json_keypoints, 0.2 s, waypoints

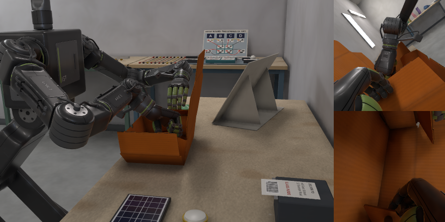R 475 -98 49, 45 -44 -78, 62 78 -8, 0, tips 18 35 107, 20 49 108, 6 46 63, -10 43 56, -22 41 51. L 437 126 107, 0 -48 -88, 0 88 -48, 45, tips 15 -17 124, 21 -78 125, 4 -76 125, -13 -77 122, -28 -79 110. Base. Camera 629 -1134 434, -16 95 -25, 99 16 -2
{"right": {"points": [421.3, -45.6, 142.4, 468.6, -105.7, 49.4, 481.0, -90.1, 47.7], "thumb": [17.5, 35.3, 106.9], "index": [19.5, 48.9, 107.5], "middle": [6.5, 45.5, 62.9], "ring": [-10.0, 43.1, 55.7], "little": [-21.8, 41.5, 50.6]}, "left": {"points": [436.9, 182.9, 212.5, 436.7, 154.4, 91.5, 436.5, 97.3, 122.4], "thumb": [14.6, -16.9, 124.5], "index": [21.2, -77.8, 125.5], "middle": [4.4, -76.0, 125.2], "ring": [-12.7, -76.9, 122.0], "little": [-27.5, -78.7, 109.6]}, "base": [0.0, 0.0, 0.000]}

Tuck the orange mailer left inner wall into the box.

{"right": {"points": [421.0, -45.9, 138.7, 467.7, -106.1, 45.4, 480.1, -90.5, 43.7], "thumb": [21.3, 57.2, 91.6], "index": [23.5, 32.8, 95.4], "middle": [6.4, 45.5, 62.8], "ring": [-10.2, 43.3, 55.5], "little": [-21.4, 41.5, 50.6]}, "left": {"points": [435.9, 162.0, 207.1, 436.8, 152.5, 83.2, 436.2, 91.8, 104.6], "thumb": [14.5, -17.1, 124.3], "index": [21.7, -76.2, 125.4], "middle": [4.4, -76.1, 125.2], "ring": [-12.6, -77.0, 122.0], "little": [-27.5, -78.1, 109.6]}, "base": [0.0, -0.1, 0.000]}
